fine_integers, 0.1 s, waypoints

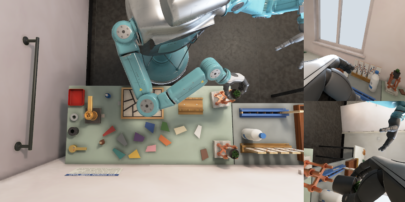R 503 134 235, 71 5 -71, -8 100 0, 40, tips 15 18 124, 21 73 125, 4 73 125. L 440 375 307, 38 -69 -62, -91 -41 -11, 96, tips 15 12 123, 21 -106 124, 4 -106 125. Base. Camera 496 -254 1111, -10 3 -99, 35 94 -1
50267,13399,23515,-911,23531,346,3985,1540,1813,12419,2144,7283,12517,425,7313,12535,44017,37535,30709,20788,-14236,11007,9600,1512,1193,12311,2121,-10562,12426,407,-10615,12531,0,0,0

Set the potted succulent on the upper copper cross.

49988,13800,21611,-1007,23532,390,2494,1633,3385,12138,2104,6224,12315,439,6865,12405,44017,37514,30750,20783,-14232,11008,9600,1510,1192,12311,2122,-10561,12426,407,-10613,12531,-2,-26,-4
